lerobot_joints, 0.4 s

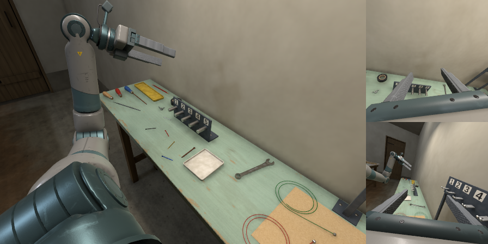R joints 41 39 -5 136 96 -64 172, 487 -108 341, 31 95 -11, 95 -29 12, 128. L joints 19 57 58 113 -92 105 24, 453 612 337, 88 -27 -40, -4 -87 50, 93. Torso joints 619. Camera 107 70 538, 50 64 -59, 79 -62 0
{"right_j1.pos": 41.4, "right_j2.pos": 39.4, "right_j3.pos": -4.9, "right_j4.pos": 135.8, "right_j5.pos": 96.1, "right_j6.pos": -64.1, "right_j7.pos": 172.1, "right_grip.pos": 100, "left_j1.pos": 18.6, "left_j2.pos": 57.0, "left_j3.pos": 58.3, "left_j4.pos": 112.7, "left_j5.pos": -92.3, "left_j6.pos": 104.9, "left_j7.pos": 23.9, "left_grip.pos": 73, "t1.pos": 618.8}

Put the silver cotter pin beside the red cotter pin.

{"right_j1.pos": 41.3, "right_j2.pos": 39.4, "right_j3.pos": -4.9, "right_j4.pos": 135.9, "right_j5.pos": 96.0, "right_j6.pos": -64.1, "right_j7.pos": 172.0, "right_grip.pos": 100, "left_j1.pos": -0.1, "left_j2.pos": 60.3, "left_j3.pos": 60.9, "left_j4.pos": 97.5, "left_j5.pos": -85.6, "left_j6.pos": 104.0, "left_j7.pos": 39.2, "left_grip.pos": 61, "t1.pos": 619.5}
